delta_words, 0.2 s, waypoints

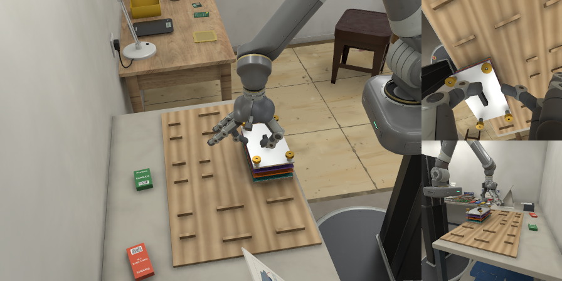R 71 825 946, 0 100 0, -96 0 29, 34, tips 0 -30 158, 30 123 159, 0 28 160, -30 125 157. Base. Camera 966, -4 65 76, 100 7 0

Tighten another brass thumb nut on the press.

R left 4 up 9 away 26 ccw 13 open 1t500499500i500502498m500499500r500499500 B500500500
